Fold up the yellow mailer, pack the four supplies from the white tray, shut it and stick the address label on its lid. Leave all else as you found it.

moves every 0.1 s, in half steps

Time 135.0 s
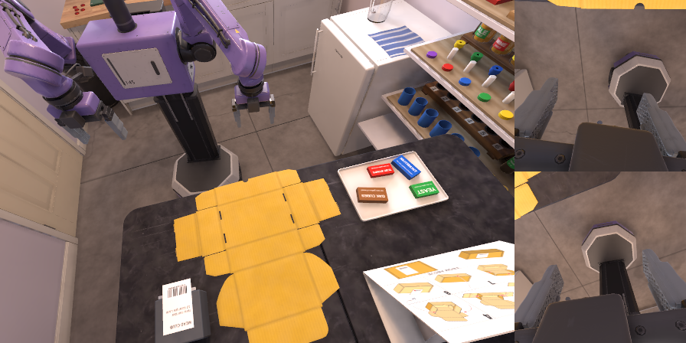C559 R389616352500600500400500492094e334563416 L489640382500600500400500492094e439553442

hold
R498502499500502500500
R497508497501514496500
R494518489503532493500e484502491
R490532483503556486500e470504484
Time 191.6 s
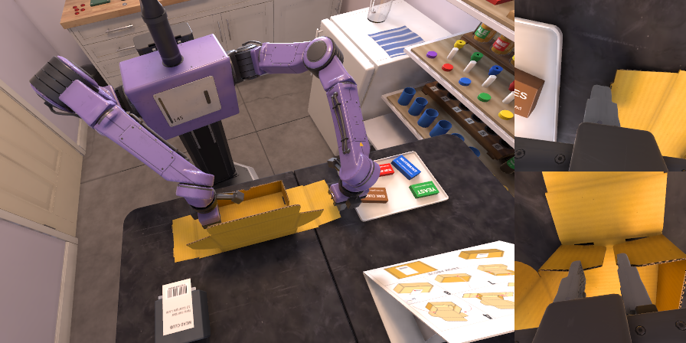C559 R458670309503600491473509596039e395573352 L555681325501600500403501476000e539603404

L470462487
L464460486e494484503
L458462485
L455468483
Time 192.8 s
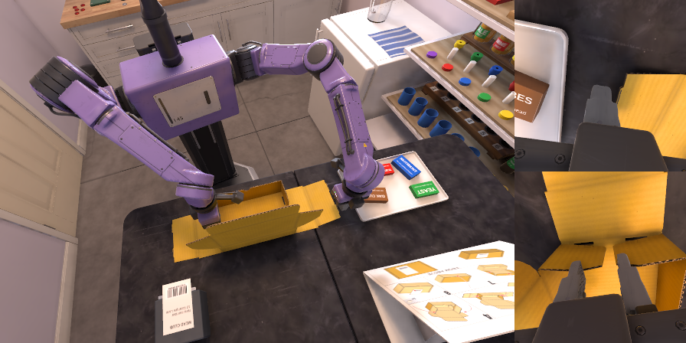C559 R458670309503600491473509596039e395573352 L557684326500600500403500477000e540604404

hold
hold
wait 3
L501504494
hold
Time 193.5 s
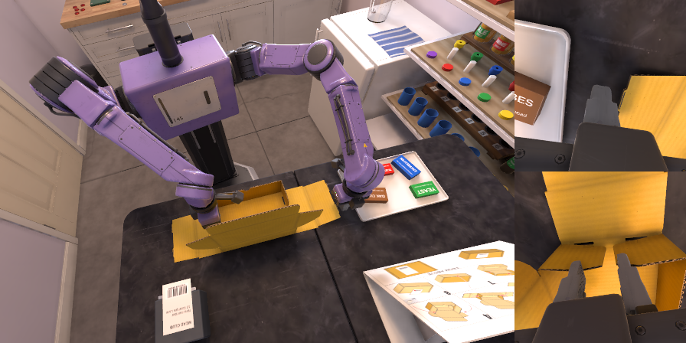C559 R458670309503600491473509596039e395573352 L558684326500600500403500477000e540605404

L500504493
hold
hold
hold
L496510495
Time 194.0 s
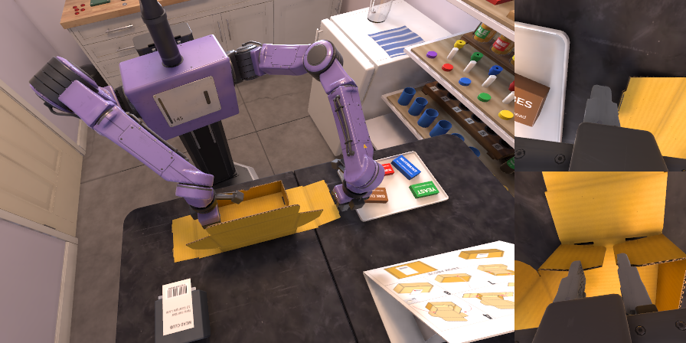C559 R458670309503600491473509596039e395573352 L557684325500600500403500477000e540605403

L487516495
L479518492e501506498
L476508490
L480492491499500506500
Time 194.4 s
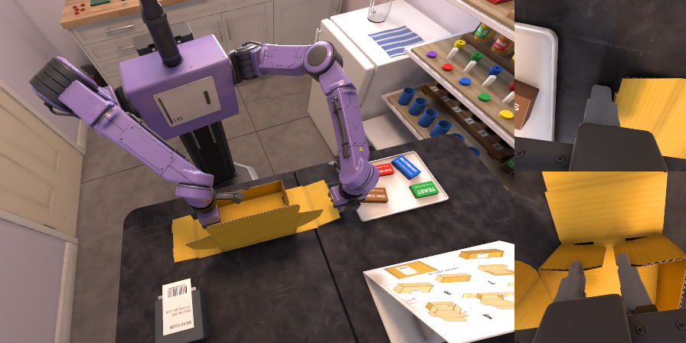C559 R458670309503600491473509596039e395574352 L555686325500600500403500477000e540605403

L483478493497500512500
L480464491494500522500
L477456491493500528514
L470454487490500536508
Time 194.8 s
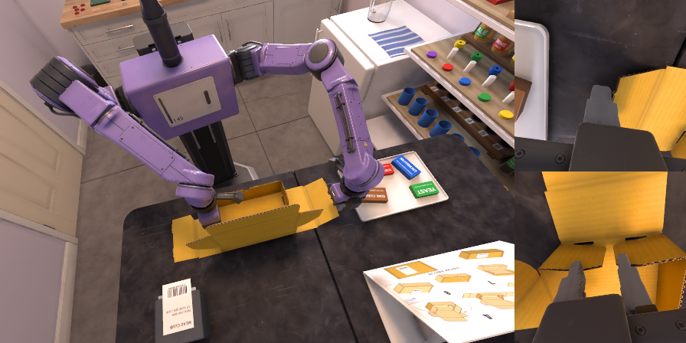C559 R458670309503600491473509596039e395574352 L552681324490599497403489476009e541605405

L464458486490500541508
L464454486492500533500
L464444486492500521516
L463432483488500500500
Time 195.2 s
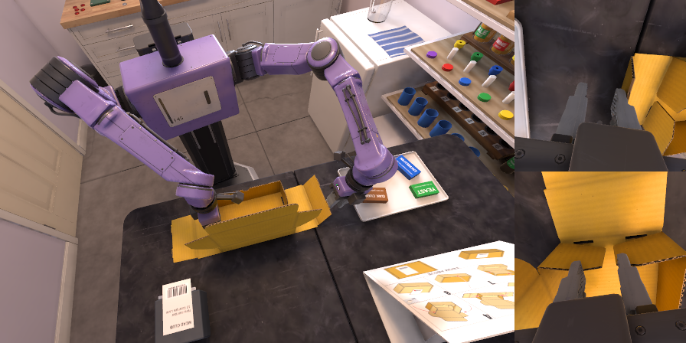C559 R458670309503600491473509596039e395574352 L547673323472596493407471477030e542605407

L457424482482498480517e500448544
L448422479471496462500
L435426476463494453514
L423442473458492450500
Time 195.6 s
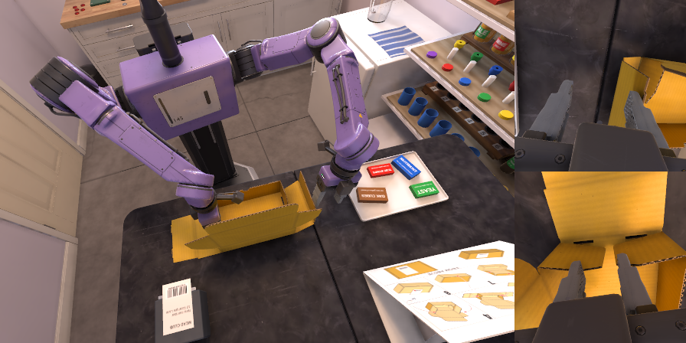C559 R458670309503600491473509596039e395574352 L538659320488597477404483479063e542595415

L414460473458490452510e463424536
L407486473463492464500e460438513
L408510474470496480508
L419534476482500492500
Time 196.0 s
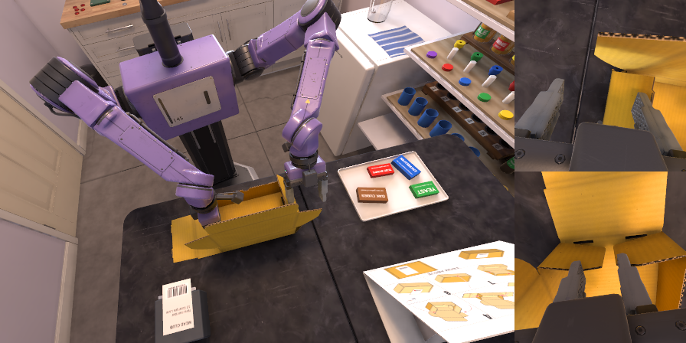C559 R458670309503600491473509596039e395574351 L522654317511588455403500476081e535583420

L432552478492500498503
L452564483
L468572488e487508460
L482570492502502501500
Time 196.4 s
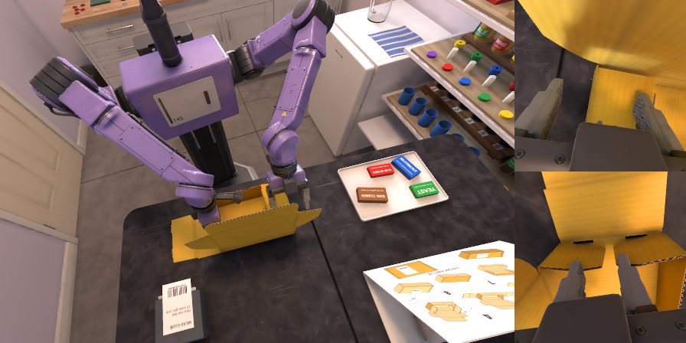C559 R458670309503600491473509596039e395574352 L513663315512586451403500475083e530581413

L491568495
L494560494
L494552494502500501487
L494540494
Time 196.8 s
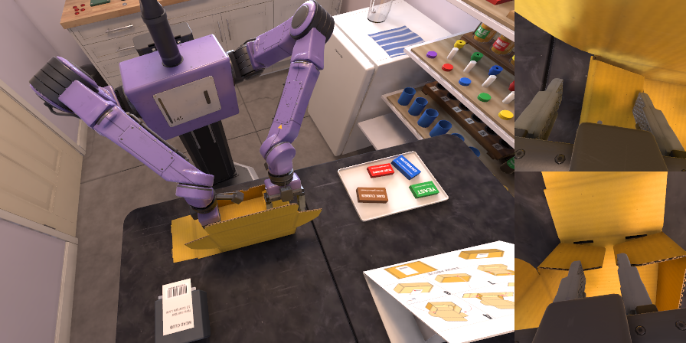C559 R458670309503600491473509596039e395573351 L511672314511586451403499476084e529583408

L500536496501500498470
L510532499
L516532500501500498485
L518528501
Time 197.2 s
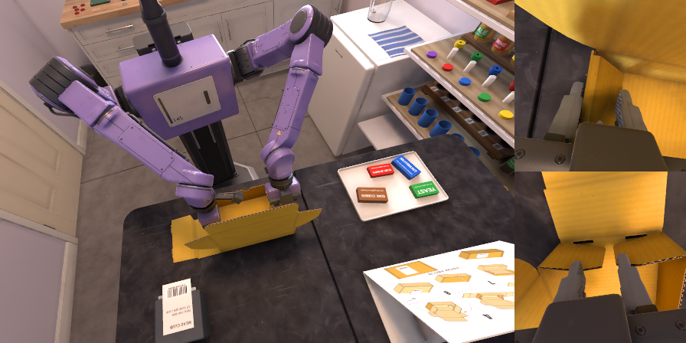C559 R458670309503600491473509596039e395573351 L512678314512586451403500476037e529584406

L518524501500500500484e513514501
L519518499495500497500
L514516499490500497495
L513520501
